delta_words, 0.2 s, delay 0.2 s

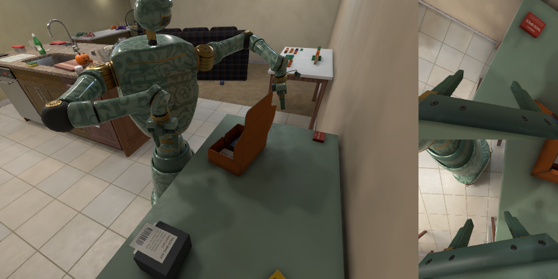R -199 500 639, 0 100 0, 99 0 -17, 69. L 373 506 981, 22 98 -4, -21 0 -98, 105. Base. Camera 638, -3 60 80, 100 5 0

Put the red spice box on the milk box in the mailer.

R left 1 L left 1 up 1 tipaway 0 B498520459
